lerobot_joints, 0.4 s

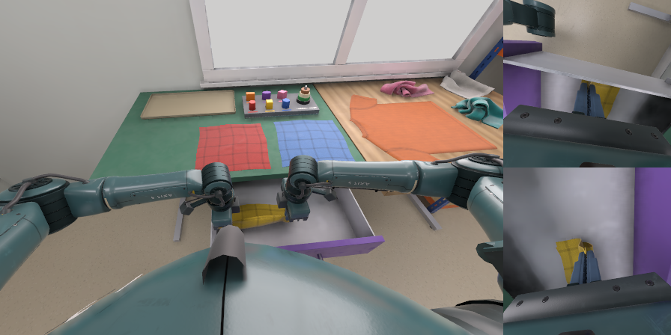R joints 61 43 -90 113 -118 80 -18, 367 -149 712, 1 0 -100, -100 -1 -1, 3. L joints 62 24 -91 104 -119 85 172, 366 44 709, 0 0 -100, 100 0 0, 3. Torso joints 319. Base. Head -6 49. Camera 107 -8 1244, 66 -7 -75, -10 -100 0
{"right_j1.pos": 61.4, "right_j2.pos": 42.9, "right_j3.pos": -90.4, "right_j4.pos": 113.3, "right_j5.pos": -117.8, "right_j6.pos": 80.3, "right_j7.pos": -17.6, "right_grip.pos": 3, "left_j1.pos": 61.7, "left_j2.pos": 23.8, "left_j3.pos": -91.1, "left_j4.pos": 104.2, "left_j5.pos": -118.5, "left_j6.pos": 84.7, "left_j7.pos": 172.3, "left_grip.pos": 3, "t1.pos": 318.6, "forward.pos": 0.0, "left.pos": 0.0, "turn_left.pos": 0.0, "pan.pos": -5.7, "tilt.pos": 48.6}

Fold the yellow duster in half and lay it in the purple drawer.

{"right_j1.pos": 60.3, "right_j2.pos": 43.1, "right_j3.pos": -91.1, "right_j4.pos": 114.1, "right_j5.pos": -119.4, "right_j6.pos": 79.6, "right_j7.pos": -16.7, "right_grip.pos": 4, "left_j1.pos": 58.5, "left_j2.pos": 23.9, "left_j3.pos": -89.4, "left_j4.pos": 105.0, "left_j5.pos": -121.2, "left_j6.pos": 86.0, "left_j7.pos": 172.4, "left_grip.pos": 0, "t1.pos": 318.9, "forward.pos": 0.0, "left.pos": 0.0, "turn_left.pos": 0.0, "pan.pos": -5.7, "tilt.pos": 48.6}
